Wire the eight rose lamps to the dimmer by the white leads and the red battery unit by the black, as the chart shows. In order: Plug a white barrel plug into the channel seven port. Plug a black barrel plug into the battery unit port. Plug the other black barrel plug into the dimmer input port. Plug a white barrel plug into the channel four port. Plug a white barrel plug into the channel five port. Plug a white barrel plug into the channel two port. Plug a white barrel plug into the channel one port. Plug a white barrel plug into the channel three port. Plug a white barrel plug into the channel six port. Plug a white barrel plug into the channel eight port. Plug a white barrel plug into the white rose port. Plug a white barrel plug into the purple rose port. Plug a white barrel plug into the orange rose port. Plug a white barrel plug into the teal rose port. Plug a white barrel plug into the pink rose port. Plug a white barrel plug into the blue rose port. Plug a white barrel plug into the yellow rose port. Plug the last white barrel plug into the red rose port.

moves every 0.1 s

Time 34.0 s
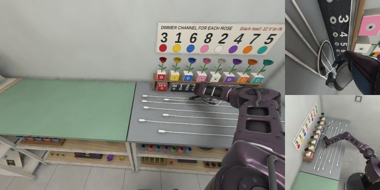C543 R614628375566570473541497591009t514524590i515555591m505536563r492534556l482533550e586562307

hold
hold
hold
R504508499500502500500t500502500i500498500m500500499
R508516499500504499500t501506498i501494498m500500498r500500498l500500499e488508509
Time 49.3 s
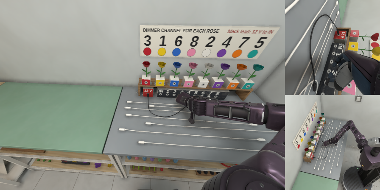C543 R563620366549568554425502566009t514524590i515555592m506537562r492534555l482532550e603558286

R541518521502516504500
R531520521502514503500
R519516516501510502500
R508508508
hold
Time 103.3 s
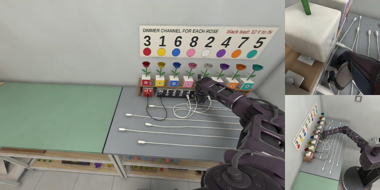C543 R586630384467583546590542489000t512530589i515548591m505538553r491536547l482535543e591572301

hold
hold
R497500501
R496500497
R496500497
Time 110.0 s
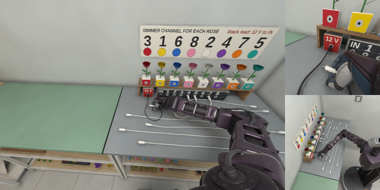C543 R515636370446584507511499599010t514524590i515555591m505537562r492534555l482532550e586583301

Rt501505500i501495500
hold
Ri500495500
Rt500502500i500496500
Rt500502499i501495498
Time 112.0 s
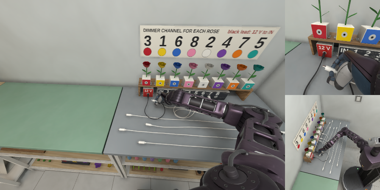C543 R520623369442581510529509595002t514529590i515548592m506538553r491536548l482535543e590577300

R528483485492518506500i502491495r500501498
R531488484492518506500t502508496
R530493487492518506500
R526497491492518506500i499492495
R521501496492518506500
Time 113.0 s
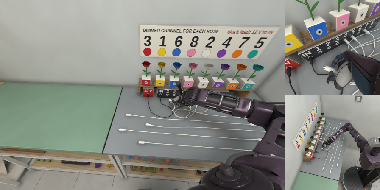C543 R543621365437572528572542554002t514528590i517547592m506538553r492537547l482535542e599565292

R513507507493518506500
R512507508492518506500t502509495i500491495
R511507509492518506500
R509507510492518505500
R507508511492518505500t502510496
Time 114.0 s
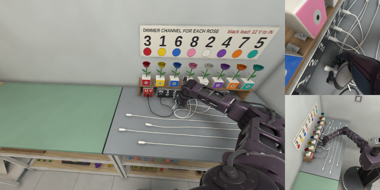C543 R552629377445569547575565492002t514529591i518547592m506538553r492537547l482535542e591575299

R502504515497507502500
Rt502509496
R499500501
Ri499492496
hold
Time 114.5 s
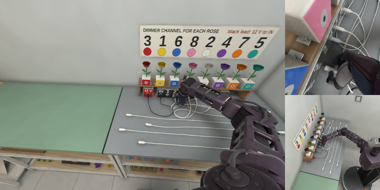C543 R552630380446569548574566488002t515528591i516548592m506538553r492537547l482535542e588576302

hold
hold
Rt502508496
Ri502492496
hold
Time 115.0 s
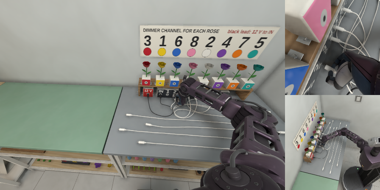C543 R552630380446569548574566488002t516528590i516548592m506538553r492537547l482535542e588576302

hold
hold
hold
R499500500503497500500
R498500500505493500500
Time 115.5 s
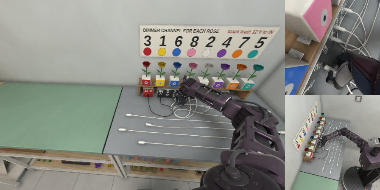C543 R552630381445568548575566492002t516528590i517548592m506538553r492537547l482535542e588576302

R498500501504494499500
R498500502t500509496i500491495
R499500503
R499499503
R499498503
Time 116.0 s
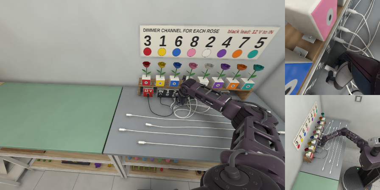C543 R552630382444568547575566496002t516528590i515548592m506538553r492537547l482535542e588577302

R500498502
hold
R500499501
hold
hold
hold
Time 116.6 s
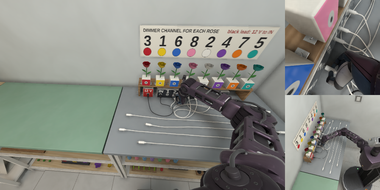C543 R552630383444568547575566496002t515529590i515548592m506538553r492537547l482535542e588577302

R498499500t501514493i503486491m500500501r500499501l501499501
R498499501t503521487i505480484
R498499503t503523485i505478482l500500501
R498499505m500500499r500500499
R498498507
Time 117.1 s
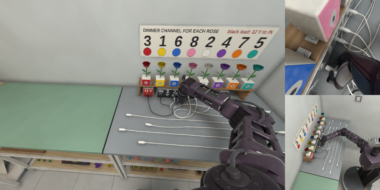C543 R552630384444568547575565496001t514530590i515548592m506538553r492536548l482535543e587577303

R499498509r500501499
R498498510l500500499
R498498510
R498498509
hold
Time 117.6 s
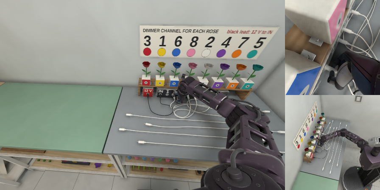C543 R552630386444568547575565495000t513530590i515548592m506538553r492536547l481535542e585578305

hold
hold
R498499501
R498499497
hold
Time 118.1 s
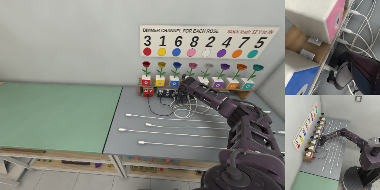C543 R552630385444568547575565496000t514530590i516548592m506538553r492536547l481535542e586578303

hold
hold
Rt502512494i503487492
Rt499500500i500499500
R498499499t500498500i500502500
Rt500496500i500504500
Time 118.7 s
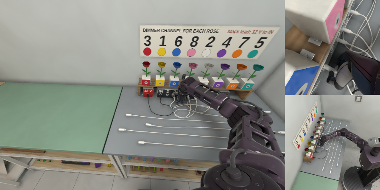C543 R552629385444568547575566496003t514528590i515550593m506538553r492536547l481535542e586578303

Rt500494500i500506499m500499502r500500501l500500501
Rt500494500i499506499m500500505r500498505l501498504
Rt500498500i499504499m500500505r500499503l500499503
Ri499500500m500500505r500498505l501499505
Ri500499500m500500504r500500503
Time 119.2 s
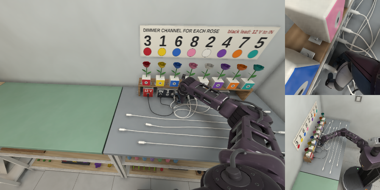C543 R552630385444568547575566496011t514523590i514556591m506538558r492535551l482534546e586578303

Rm500499504l501499503
Rr500500502l500499502
Rl500500501
R502495495l500500501
R508488489501499500500r500499501
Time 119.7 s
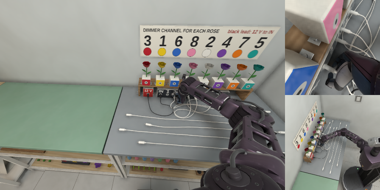C543 R552629383444568547575566496010t514524590i514555592m506536562r492534554l482533550e587577303

R511483481502496499500
R510483476505490497500
R506485473506485495500
R504487471507483494500
R505487471507483494500
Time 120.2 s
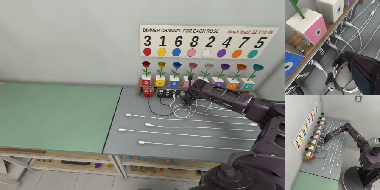C543 R556622373440568543578560515010t514524590i514555592m506536562r492533555l482533550e598566293

R509487473507483494500
R514487475507483494500
R517488477506484494500
R519488479506484494500
R521488480507483494500
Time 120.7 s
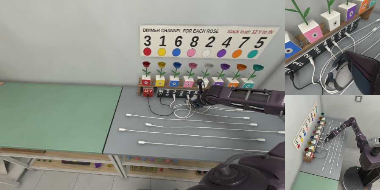C543 R564615359436570532575547547010t514524590i514555592m506536562r492533555l482533550e604547282

R523489481507483494500
R524489483507484494500
R519491487505487495500
R510495493503493497500
hold
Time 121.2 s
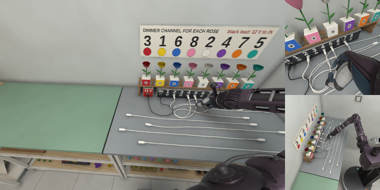C543 R573611353436572525567536565010t514524590i514555592m506536562r492533555l482533550e604532275

hold
R498500500
hold
B498494500
B493485500
B487474500
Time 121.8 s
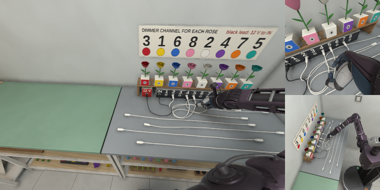C543 R574611353436573525567536565010t514524590i514555592m506536562r492533555l482533550e604532275

B482465499
B478457499
B476451499
B475448499
B473446499
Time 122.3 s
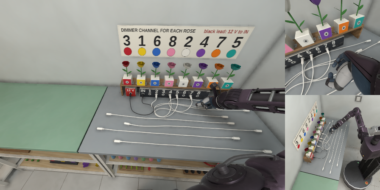C543 R573612353436572525567536565010t514524590i514555592m506536562r492533555l482533550e601533275

B474448499
B475451499
B479457499
B482464499
B487475499
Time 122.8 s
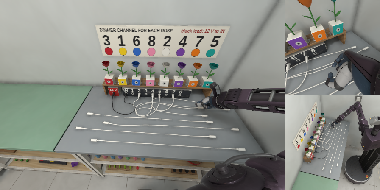C543 R572611353436572525567536565010t514524590i514555592m506536562r492533555l482533550e603532275

B493485500
hold
hold
hold
hold
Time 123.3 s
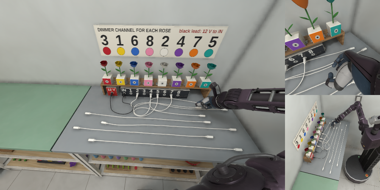C543 R573611353436573525567536565010t514524590i514555592m506536562r492533555l482533550e605533275

hold
hold
hold
R506505494503494497500
R515510488506487495500
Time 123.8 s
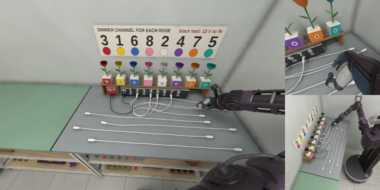C543 R575613351436573524564533569010t514524590i514555592m506536562r492533555l482533550e604532274

R520513485507483494500
R520514484507483494500
R519514485507483494500
R519514485507483494500
R520515486507483493500
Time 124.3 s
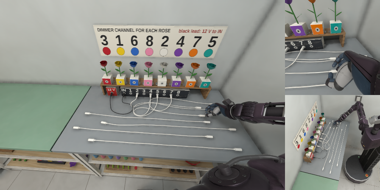C543 R585620344438577514543518589010t514524590i514555592m506536562r492533555l482533550e605534271

R520515487507484493500
R520515487507483494500
R520516487507483494500
R520516488507483494500
R518515490506485494500
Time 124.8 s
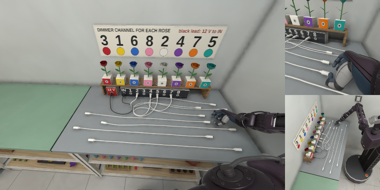C543 R596628337444583507516503599010t514524590i514555592m506536562r492533555l482533550e607540272

R511509494504490496500
hold
hold
hold
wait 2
R500500501
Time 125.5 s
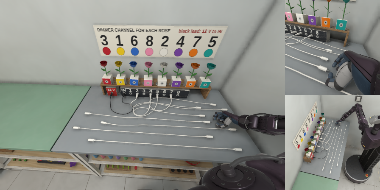C543 R598630336446584506510500599010t514524590i514555592m506536562r492533555l482533550e607542273

hold
R499500501
hold
hold
hold
R490503503
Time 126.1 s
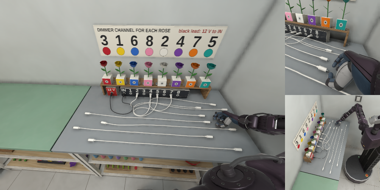C543 R598630337446584506510500599010t514524590i514555592m506536562r492533555l482533550e607542273

R483507507500501499500
R481510508
R486511506
R491511503
R495509501
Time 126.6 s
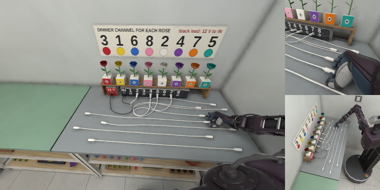C543 R591635340446584506511500599010t514524590i514555592m506536562r492533555l482533550e607546275

R498506500
hold
hold
hold
hold
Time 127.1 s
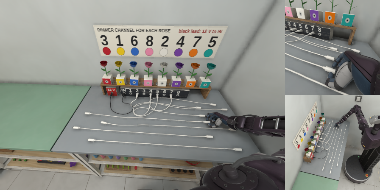C543 R591636340446584506511500599009t514524590i515555591m506536562r492533555l482533550e607547275

Rt500500501
Rt500504501i500495501
hold
Rt500504500i501495500
Ri501496500
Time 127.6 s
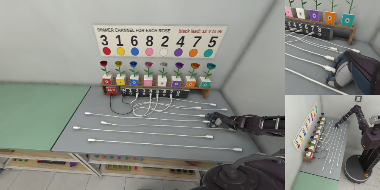C543 R591636340446584506511500599004t515527591i515550592m506536562r492533555l482533550e607547275

Rt499497499i500499499
Rt500506496i501492495m500500499r500500499l500500499
Rt501515491i503484489m500500497r500500498l500500498
Rt502519490i504483489r500500497l501500498
Rt502514493i503488493m500500497l501501498
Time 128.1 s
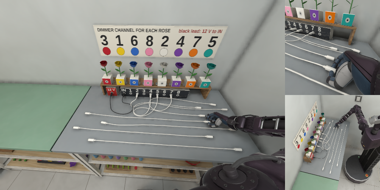C543 R591636340446584506511500599001t515528589i516547590m506537559r492533553l482533548e607547275

Rt501513494i502488494m500500497r500500498l501501498
Rt501508496i502492496r500500498
Rt501508497i501492497m500500497r500500498l500500498
Rt501507497r500500498l500500498
Ri500493496m500500498r500500498
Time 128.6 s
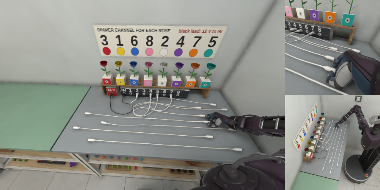C543 R591636340446584506511500599002t515528590i515548591m506537555r492533550l482534545e607547275

R499499500m500501498r500500498l500500498
R497491501500501500500t501508496i502492495r500501498
R494483502499503501500t501505497i501494497l500501499
R489479503498509502500t501505498m500501499l500501499
R485480505496515503500r499501499
